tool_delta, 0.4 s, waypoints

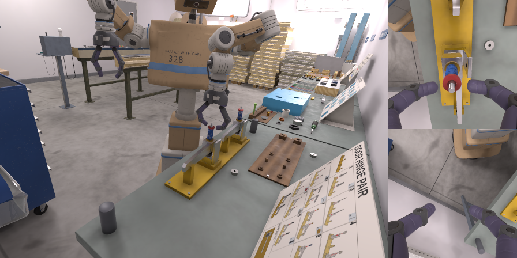R -311 164 799, 0 100 0, 99 0 -14, 50, tips 0 -33 146, 0 33 147. L 91 318 707, -2 100 -2, 82 0 -57, 37, tips 0 27 130, 0 -27 130. Base. Camera 1311, 3 42 91, 100 -8 0

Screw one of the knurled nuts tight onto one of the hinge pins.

R500500500500500500501t500499499i500500500 L500505443500500500501t500501501i500500500 B500500500
